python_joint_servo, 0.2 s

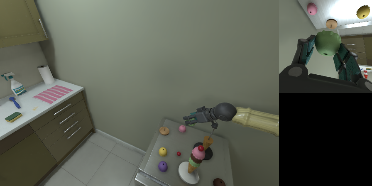R joints 107 76 63 126 69 41 -153, 692 -307 291, 55 34 -76, -52 85 0, 59. Torso joints 835. Base. Camera 140 1 852, 83 2 -56, 2 -100 0
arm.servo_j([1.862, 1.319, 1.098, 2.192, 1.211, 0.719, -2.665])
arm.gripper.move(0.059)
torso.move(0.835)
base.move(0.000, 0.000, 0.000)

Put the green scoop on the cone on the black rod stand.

arm.servo_j([1.912, 1.393, 1.107, 2.218, 1.195, 0.798, -2.594])
arm.gripper.move(0.056)
base.move(0.000, 0.000, 0.001)
